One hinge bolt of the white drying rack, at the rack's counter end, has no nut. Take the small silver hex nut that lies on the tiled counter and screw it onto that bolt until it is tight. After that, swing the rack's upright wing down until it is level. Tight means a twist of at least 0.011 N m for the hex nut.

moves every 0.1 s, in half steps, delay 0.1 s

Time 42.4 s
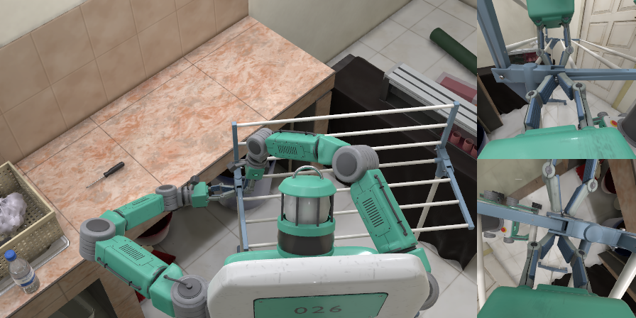C552 R491915546477597487491511599007e568831505 L478916544600500510509486401008e384877475

L502494498614500510500
L503496496614500510500
L503496496614500510500e500532490
L503496496614500510500
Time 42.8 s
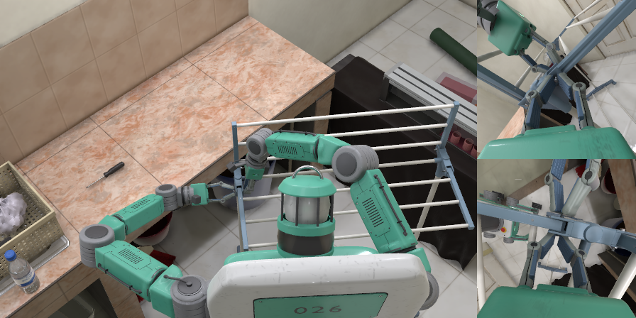C552 R491915546477597487491511599007e568832505 L478916544600500509507571430008e383884472

L503496496614500510500
L503496496614500512500e502534488
L503496496614500512500
L503496496614500510500
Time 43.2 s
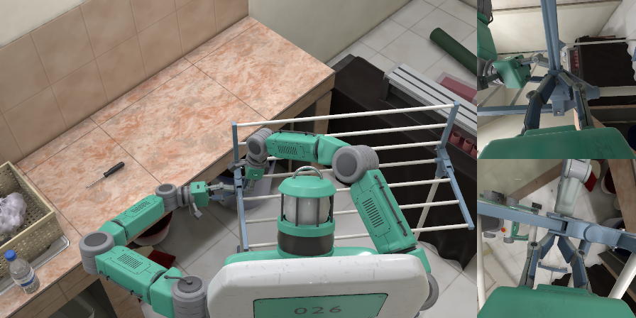C552 R491915546477597487491511599007e568832505 L478916544600500509500600495008e383888470

L503498496614500510500
L503498496614500510500
L503498496614500512500e508534489
L503498496614500512500
